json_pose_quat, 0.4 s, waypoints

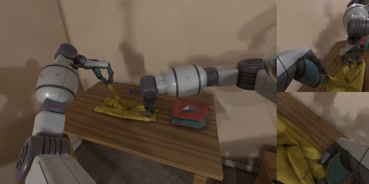R 816 -5 21, -3 3 -100, 84 -53 -4, 44, tips 20 20 153, 30 87 154, 6 82 154. L 907 204 223, 8 -27 -96, -24 93 -28, 0, tips 22 -50 154, 30 -68 156, 6 -63 155. Base. Camera 139 238 551, 85 -23 -48, -29 -96 -5
{"right": {"position": [0.816, -0.005, 0.021], "rotation": [0.019, -0.876, -0.483, 0.008], "gripper": 0.044, "thumb": [0.020, 0.020, 0.153], "index": [0.030, 0.087, 0.154], "middle": [0.006, 0.082, 0.154]}, "left": {"position": [0.907, 0.204, 0.223], "rotation": [0.022, -0.127, 0.981, -0.142], "gripper": 0.000, "thumb": [0.022, -0.050, 0.154], "index": [0.030, -0.068, 0.156], "middle": [0.006, -0.063, 0.155]}, "base": [0.000, 0.000, 0.000]}

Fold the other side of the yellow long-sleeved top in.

{"right": {"position": [0.824, -0.012, 0.019], "rotation": [0.020, -0.876, -0.482, 0.010], "gripper": 0.045, "thumb": [0.020, 0.021, 0.153], "index": [0.030, 0.089, 0.155], "middle": [0.006, 0.083, 0.154]}, "left": {"position": [0.907, 0.204, 0.222], "thumb": [0.023, -0.068, 0.148], "index": [0.029, -0.055, 0.151], "middle": [0.006, -0.057, 0.152]}}
